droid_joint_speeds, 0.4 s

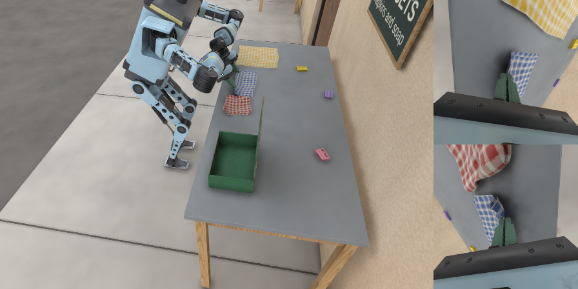R joints 105 41 -105 137 29 -89 14, 433 -150 24, 60 -1 -80, -80 2 -60, 2. L joints 102 16 -99 122 34 -98 16, 437 11 26, 59 -1 -80, 80 -1 59, 2. Torso joints 387. Base. Camera 554 -1558 973, -11 69 -71, 99 15 0

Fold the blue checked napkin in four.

[-0.04, 0.00, -0.04, 0.04, -0.10, -0.03, 0.04, 0.99, -0.02, -0.03, -0.05, 0.03, -0.09, -0.05, 0.05, 1.00, 0.000, 0.000, 0.000, 0.000]
